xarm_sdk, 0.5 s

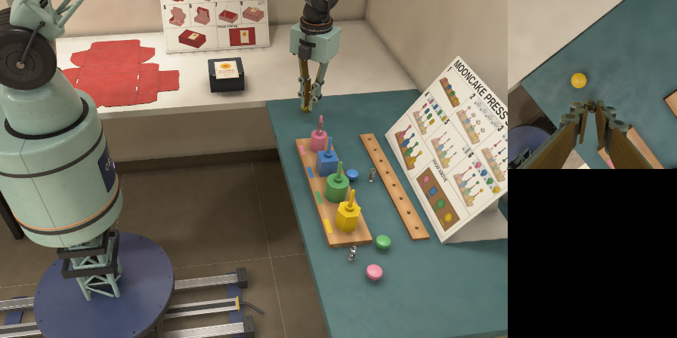R 742 156 879, 1 0 -100, 71 -71 1, 14. Base. Camera 417 -946 1627, 10 73 -67, 99 -14 0
arm.set_servo_cartesian([742.1, 156.4, 878.5, 179.7, -0.5, 44.9])
arm.set_gripper_position(67)
base.move(0.0, 0.0, 0.0)

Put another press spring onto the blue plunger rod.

arm.set_servo_cartesian([775.3, 57.8, 940.7, 180.0, -0.3, 44.9])
arm.set_gripper_position(38)
base.move(-0.1, 0.1, 0.0)
